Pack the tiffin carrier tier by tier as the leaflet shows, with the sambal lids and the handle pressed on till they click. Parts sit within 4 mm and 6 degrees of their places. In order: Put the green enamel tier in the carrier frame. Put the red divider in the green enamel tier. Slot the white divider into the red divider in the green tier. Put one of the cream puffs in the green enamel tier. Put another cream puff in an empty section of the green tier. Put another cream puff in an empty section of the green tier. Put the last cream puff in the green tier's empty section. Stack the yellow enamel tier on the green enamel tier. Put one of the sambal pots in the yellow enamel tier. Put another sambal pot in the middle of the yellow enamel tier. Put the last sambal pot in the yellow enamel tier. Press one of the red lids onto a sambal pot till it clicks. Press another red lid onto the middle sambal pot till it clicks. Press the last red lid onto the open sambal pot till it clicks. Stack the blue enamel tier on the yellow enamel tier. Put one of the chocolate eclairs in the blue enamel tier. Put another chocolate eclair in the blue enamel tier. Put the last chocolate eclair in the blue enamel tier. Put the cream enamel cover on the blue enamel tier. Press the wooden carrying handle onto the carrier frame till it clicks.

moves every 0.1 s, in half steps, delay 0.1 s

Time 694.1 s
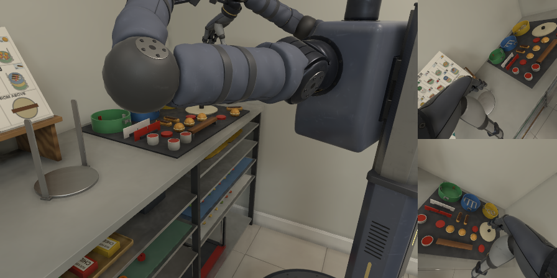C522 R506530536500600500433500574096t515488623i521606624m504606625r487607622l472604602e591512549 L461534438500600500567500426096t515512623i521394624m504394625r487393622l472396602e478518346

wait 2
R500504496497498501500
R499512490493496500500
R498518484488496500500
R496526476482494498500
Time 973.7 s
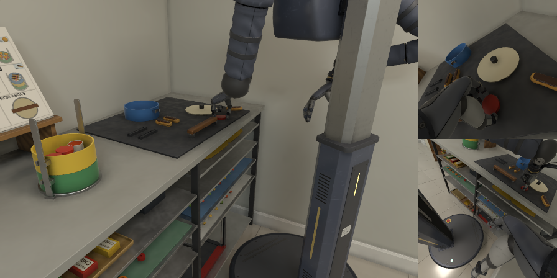C522 R615594533515592464403521513096t515488623i521606624m504606625r487607622l472604602e690519503 L514608578503599510595500469027t515483624i515426625m507456572r490460564l479461558e522551486

L500480500t500488498i501512498m500500497r500500497l501499498
L500464500m500500497l501499498
L500450500m500500497r500500497l501499498
L500444500m500500497l500500498
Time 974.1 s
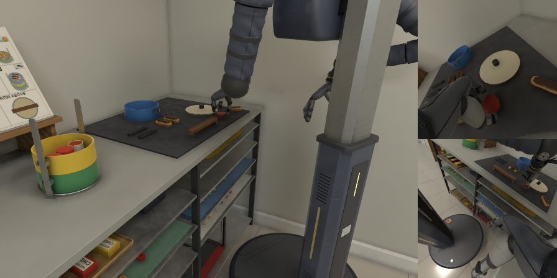C522 R615594533515592464403521513096t515488623i521606624m504606625r487607622l472604602e690519503 L514601578503599510595500469026t515482624i515426625m507456568r490460560l479460555e521551486

L500446500i502512498m500500497r500499497l500500498
L500456500
L499468502m500500497r500499498l500499498
L499482502
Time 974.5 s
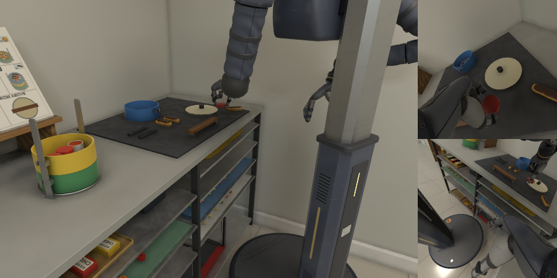C522 R615594533515592464403521513096t515488623i521606624m504606625r487607622l472604602e690519503 L514591578503599510595500469026t514482624i515426625m507456565r490459558l479459552e521551486

L500492500
Lt501488499m500499499r500499499l500499499
hold
hold
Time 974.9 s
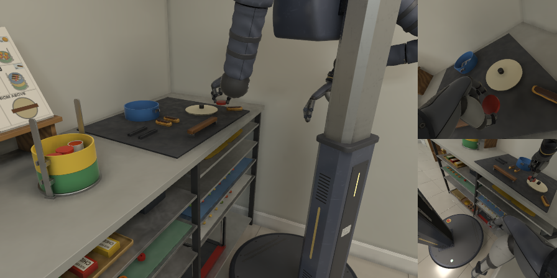C522 R615594533515592464403521513096t515488623i521606624m504606625r487607622l472604602e690519503 L514590578503599510595500469026t515482624i515426625m507456563r490458556l478458551e521551486

L498484499
L495464497e487496501
L483442489
L471430479
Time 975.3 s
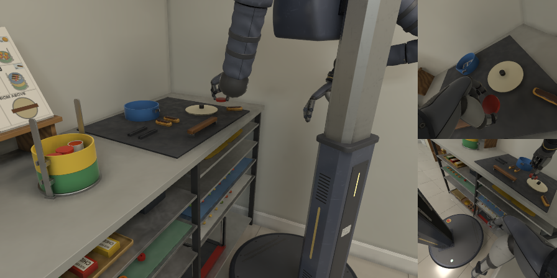C522 R615593533515592464403521513096t515488623i521606624m504606625r487607622l472604602e690519503 L513583577503599510595500469027t515482625i515426625m507455563r490458556l478458551e519550486

L452426464500498500500
L435432453501496503500
L424444444e450498463
L419456441501496503500e446494455
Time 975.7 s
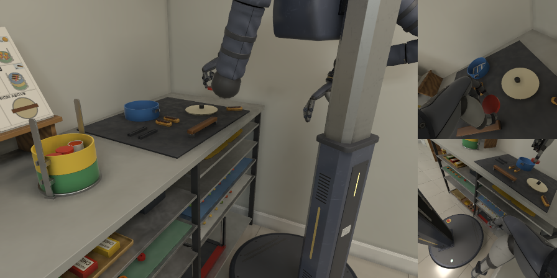C522 R615594533515592464403521513096t515488623i521606624m504606625r487607622l472604602e690519503 L500569568502599511595501470027t515482625i515426625m507455563r490458556l478458551e511550480

L416464438
L414470437499496502500t502488498r499499500
L413474436501496503500
L414476435501496503500e453484436
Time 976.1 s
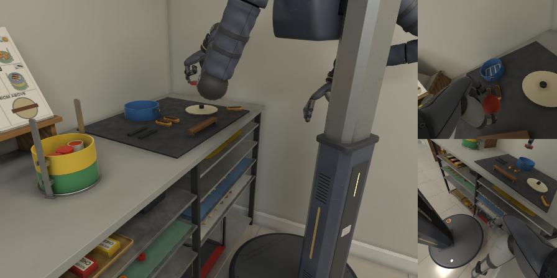C522 R615594533515592464403521513096t515488623i521606624m504606625r487607622l472604602e690519503 L482562555500599511596503473026t515482625i515426625m507455563r490457556l478458551e501548468

L415478433501496503500e454480435
L416478431500496504500e460476433
L417478430500496504500e466474431
L419476426501494503500e470472428
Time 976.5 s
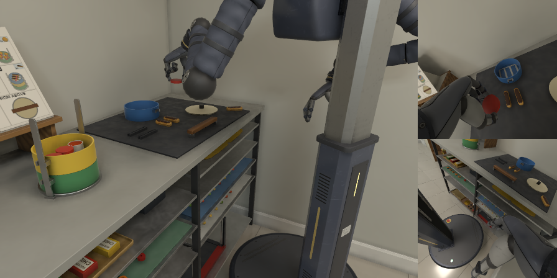C522 R615593533515592464403521513096t515488623i521606624m504606625r487607622l472604602e690519503 L464557540497599511597505476026t516482625i515426625m507455563r489457556l478458551e492543454

L423476424e474468426
L424476422501496503500e480466425
L427478422500496504500e486464426
L429478418500496504500e493464426
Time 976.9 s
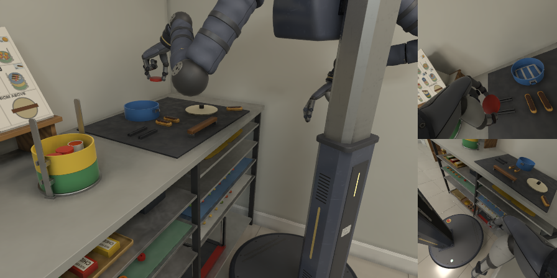C522 R615594533515592464403521513096t515488623i521606624m504606625r487607622l472604602e690519503 L449553525496599512597507478026t516482625i515426625m507455563r489457556l478458551e488538442

L431478415501496503500e501464429
L434478414501494503500e506466432
L438476412
L439476410501496503500
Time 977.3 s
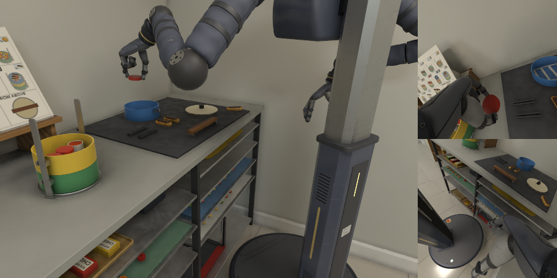C522 R615594533515592464403521513096t515488623i521606624m504606625r487607622l472604602e690519503 L434548507494599512598509481026t516482625i515426625m507455563r489457556l478458551e488530426

L440478409500496504500
L443478408500494504500
L445480408
L445484405501496503500
